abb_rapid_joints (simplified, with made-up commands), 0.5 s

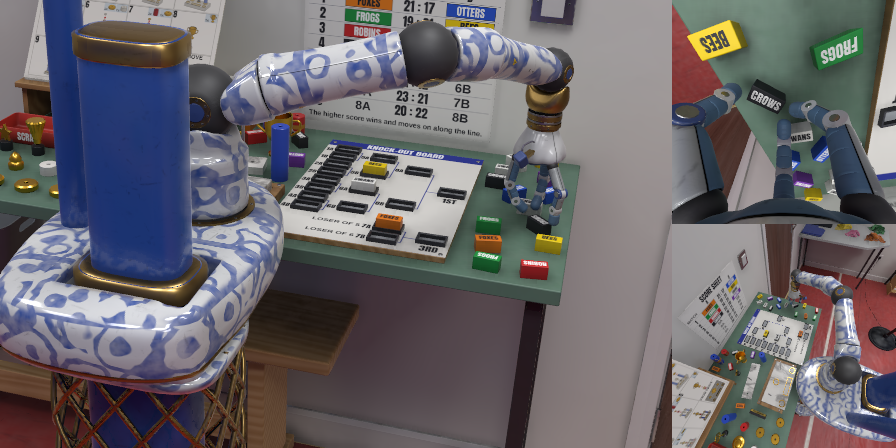R joints -100 -72 -121 62 -59 73 -70, 414 -487 42, -1 0 -100, 73 68 0, 44, tips 0 -60 147, 13 8 147, -13 8 147. Torso joints 583. Base. Camera -1269 -551 764, 88 22 -43, 26 -96 4
MoveAbsJ [-100.4,-72.1,-121.0,62.1,-58.7,73.5,-70.3], v10, fine, tool0;
g_MoveTo 44.2;
Set_thumb [0.0,-59.9,146.7];
Set_index [13.0,8.0,146.8];
Set_middle [-13.0,7.6,146.9];
Set_torso [583.3];
Set_base [0.0,0.0,0.0];

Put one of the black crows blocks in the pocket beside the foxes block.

MoveAbsJ [-100.2,-73.5,-121.4,62.5,-59.5,71.7,-70.0], v40, fine, tool0;
Set_thumb [0.0,-60.0,147.3];
Set_index [12.7,8.2,146.4];
Set_middle [-13.0,7.5,146.9];
Set_base [0.1,0.0,0.0];
